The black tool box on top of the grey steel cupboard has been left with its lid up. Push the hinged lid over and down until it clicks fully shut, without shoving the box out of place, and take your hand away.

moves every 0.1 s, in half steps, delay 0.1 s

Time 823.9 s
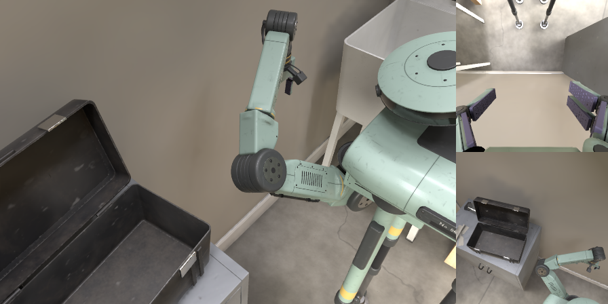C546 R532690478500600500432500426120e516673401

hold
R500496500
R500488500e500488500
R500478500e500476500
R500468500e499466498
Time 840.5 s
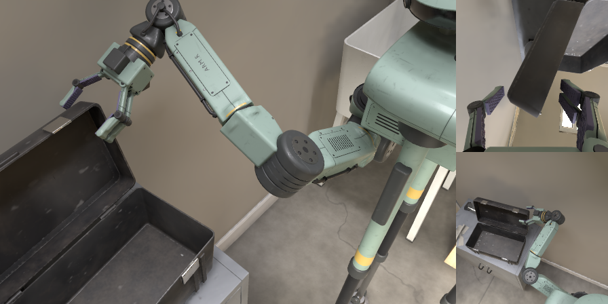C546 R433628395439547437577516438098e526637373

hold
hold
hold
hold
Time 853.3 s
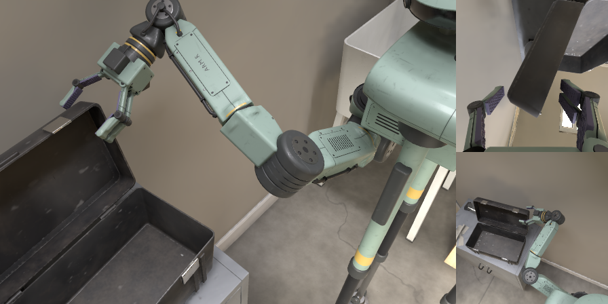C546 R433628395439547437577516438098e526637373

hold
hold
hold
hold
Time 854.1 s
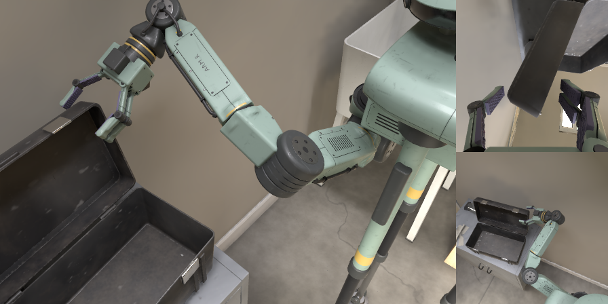C546 R433628395439547437577516438098e526637373

hold
hold
hold
hold
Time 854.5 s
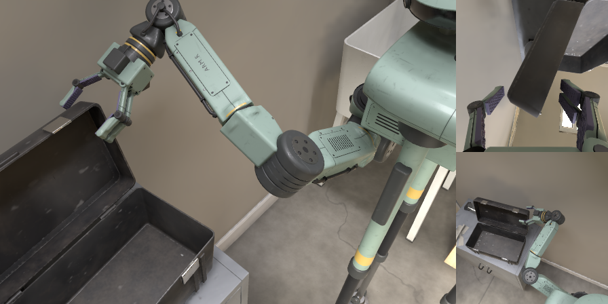C546 R433628395439547437577516438098e526637373

hold
hold
hold
hold
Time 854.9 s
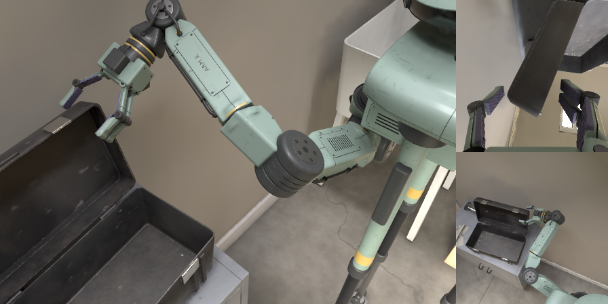C546 R433628395439547437577516438098e526637373

hold
hold
hold
hold
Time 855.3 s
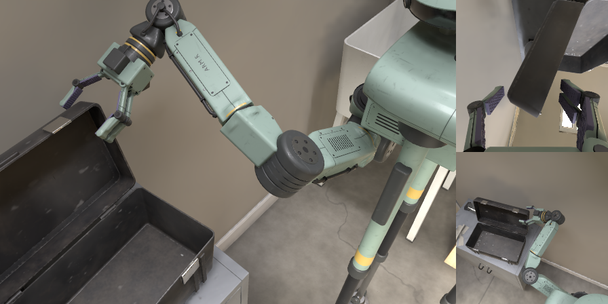C546 R433628395439547437577516438098e526637373

hold
hold
hold
hold
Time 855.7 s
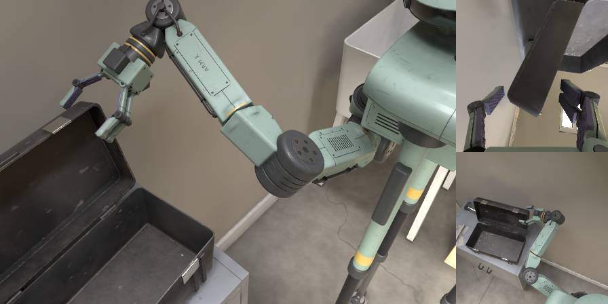C546 R433628395439547437577516438098e526637373

hold
hold
hold
hold
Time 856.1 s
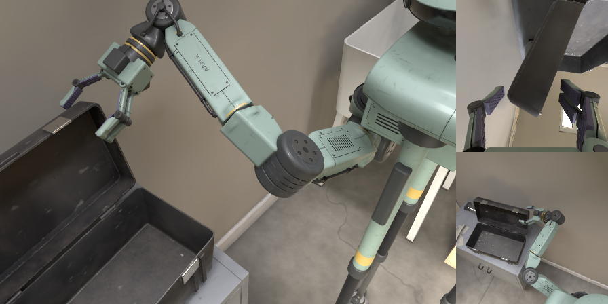C546 R433628395439547437577516438098e526637373

hold
hold
hold
hold
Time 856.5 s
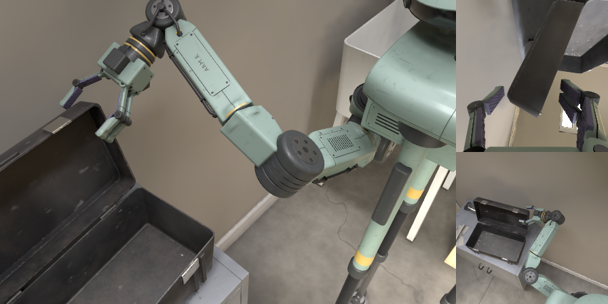C546 R433628395439547437577516438098e526637373

hold
hold
hold
hold
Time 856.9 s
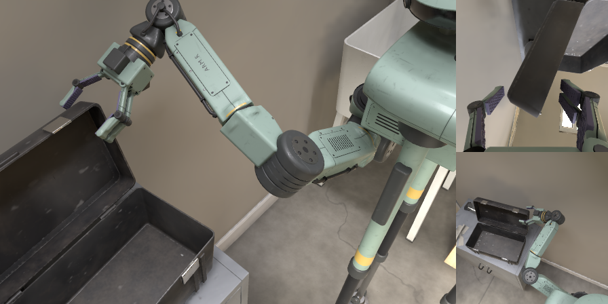C546 R433628395439547437577516438098e526637373

hold
hold
hold
hold
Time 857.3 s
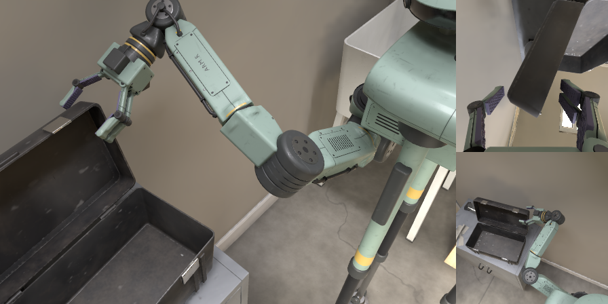C546 R433628395439547437577516438098e526637373

hold
hold
hold
hold
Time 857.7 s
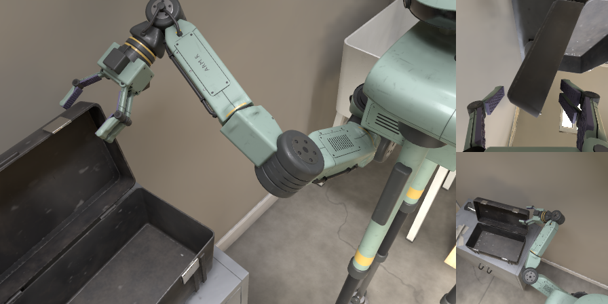C546 R433628395439547437577516438098e526637373

R500502500499500498500
R499508504492496494500
R500514506487494492500e484502516
R509504501499496496500e491510503
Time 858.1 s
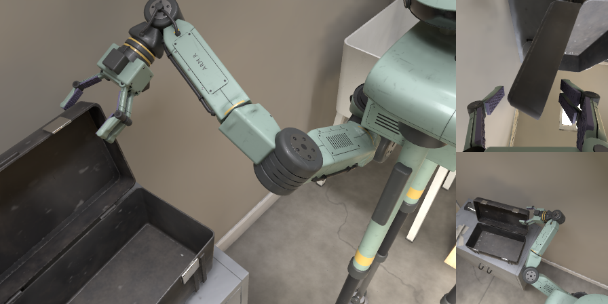C546 R433630396442546433579510439098e525637375

R520492491516500499500
R531484479526502502500
R534484476530504503500e531504467
R536484475534504501500e541494465
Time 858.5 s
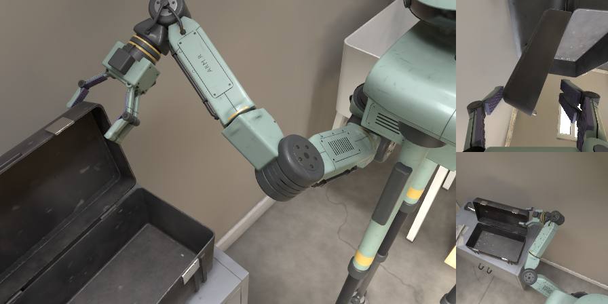C546 R439628393440556442577521440098e528638370

R541484472537502503500e549492463
R543486471537502505500e552496460
R543490471535504503500e554502459
R544496469535504503500e555504461
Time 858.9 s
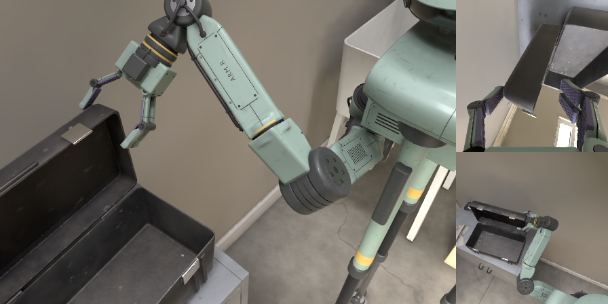C546 R449625386437569464575540447098e539638362

R544502469537502503500e560512459
R542510467537502503500e558518460
R539516466537502503500e556528460
R537522467537504503500e549540463
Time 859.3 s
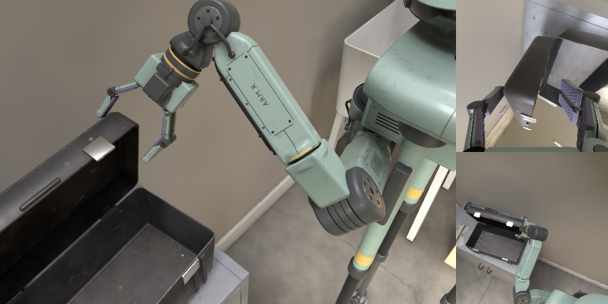C546 R458626380435574482572554457098e552642352

R536526469534504501500e544546467
R535526472534504501500e527560472
R534526470537502503500e509584476
R530532471537502503500e494594483
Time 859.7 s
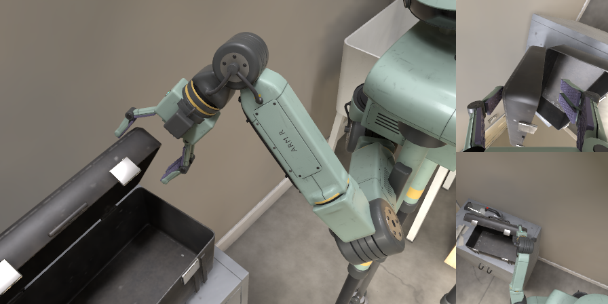C546 R466631373433574504570565471098e558656346

R529538472535504503500e496594489
R527540474535504503500e494596494
R523540475535504503500e494586500
R520542477537504503500e497586505
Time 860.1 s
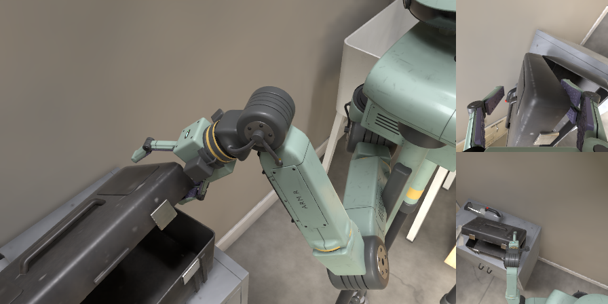C546 R472640368431568525567573488098e558677344

R520546477536504501500e503584508
R518542479532504502500e508574510
R520542477530504503500e504572513
R527530474526504502500e504558513
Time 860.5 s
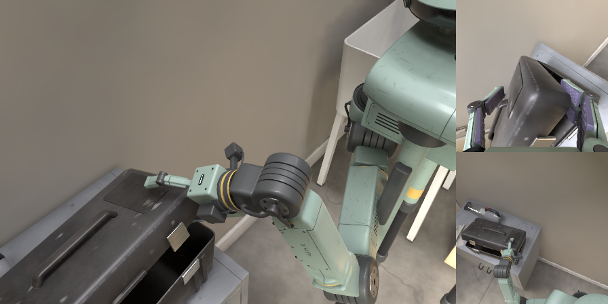C546 R477650362430556545565575507098e559695346

R534522470521504501500e504544511
R536516469517502501500e507534508
R533518472516502499500e503530509
R528522476516502499500e501530510
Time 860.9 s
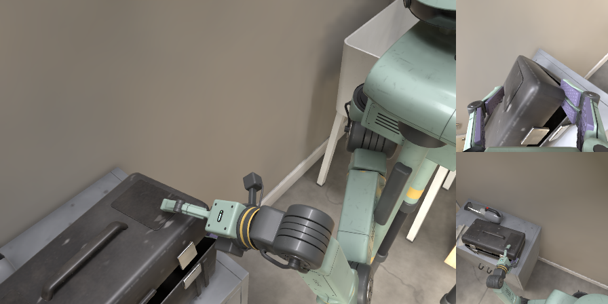C546 R484654356430549552565575516098e560704349

R523526480515502501500e498532513
R518530484515502501500e499538517
R513532487515502499500e494536519
R509538489515502499500e496536518
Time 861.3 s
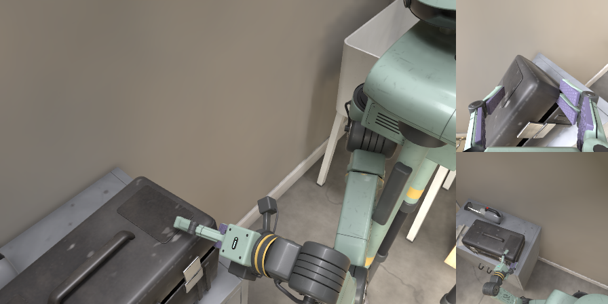C546 R488659353430541559564573524095e560712353

R503538491513502500500
R499532492
R497530492
R496530495504498492500
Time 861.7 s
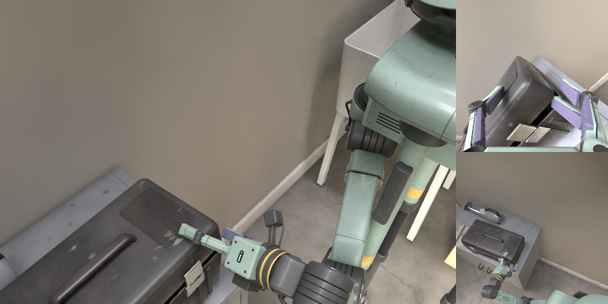C546 R489661352430537562562574526097e560715354

hold
hold
R497518497
R495508504
R490504514504494492500
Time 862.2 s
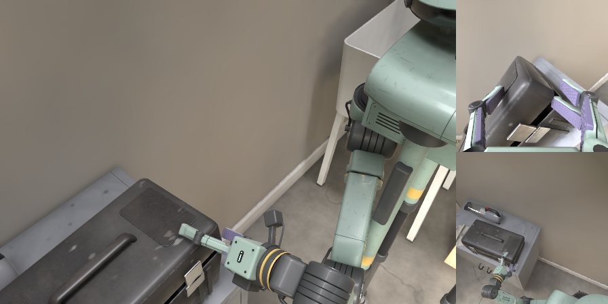C546 R489661352430536562562574527097e560715354

R483500525504490492500e505504503
R479502532504488494500e508510504
R479502532503488497500
R480504528503490497500
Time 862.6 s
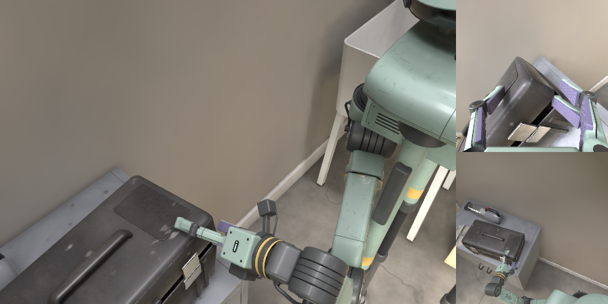C546 R486660357427537558562573530095e560717355

R483504525503492497500
R490504514
hold
R497504503501498497500
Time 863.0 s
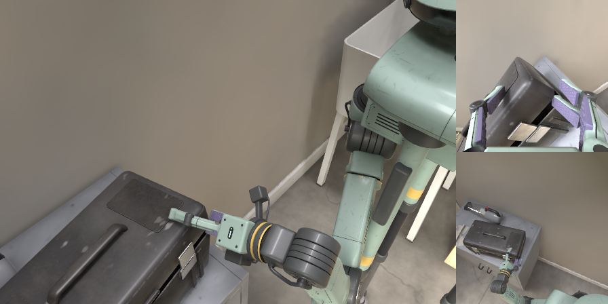C546 R484660361425537555560572533095e559718356

hold
hold
R496490501
R497478503e504478486
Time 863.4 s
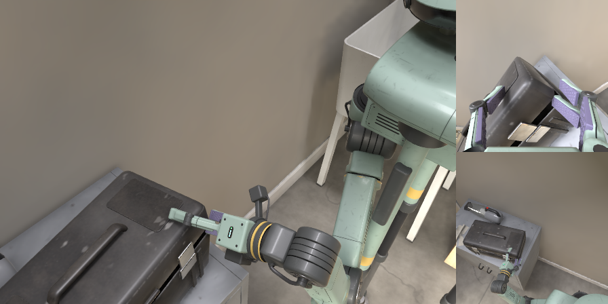C546 R484660361425538554560572533095e559717355

R501470504e508474485
R508472506
R511484507
R506496504
